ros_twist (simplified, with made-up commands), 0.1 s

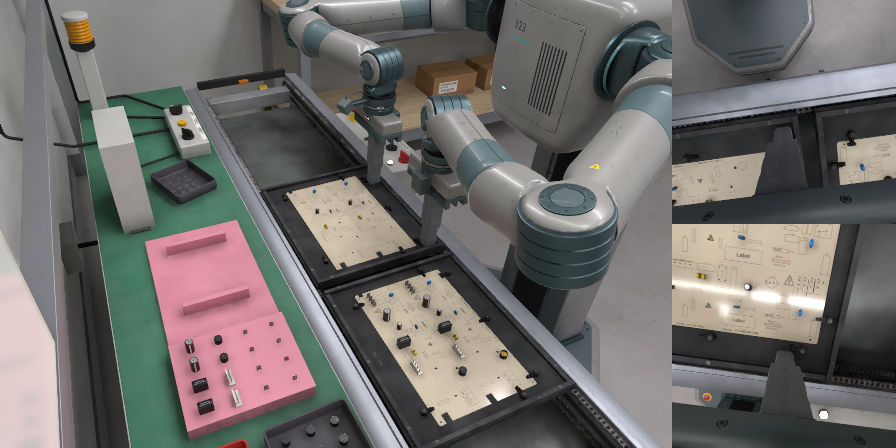R 390 -137 5, 0 0 -100, 1 -100 0, 0. L 392 99 5, 0 0 -100, -1 100 0, 0. Base. Camera 886 752 662, -33 -72 -62, -91 41 1

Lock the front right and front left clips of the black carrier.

right_twist: {linear: {x: 0.060, y: -0.003, z: 0.005}, angular: {x: 0.00, y: 0.00, z: 0.00}}
right_gripper: {position: 0.000}
left_twist: {linear: {x: 0.058, y: 0.002, z: -0.002}, angular: {x: 0.00, y: 0.00, z: 0.00}}
left_gripper: {position: 0.000}
cmd_vel: {linear: {x: 0.000, y: 0.000}, angular: {z: 0.00}}
